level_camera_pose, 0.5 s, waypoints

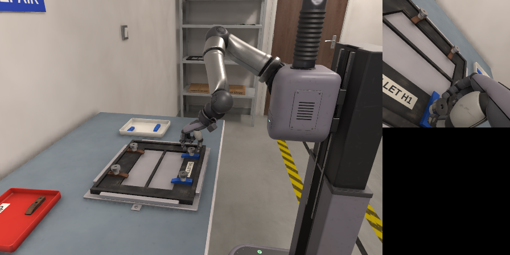R 1 416 781, 0 100 0, -93 0 38, 20, tips 13 17 104, 12 62 106, 5 37 62, -8 33 55. Base. Camera 458, 0 40 92, 100 0 0
R500604445500600500407500538020t500500500i500500500m500500500r500500500 B500500500

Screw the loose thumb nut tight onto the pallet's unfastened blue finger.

R501604446500600500414500449020i500499500
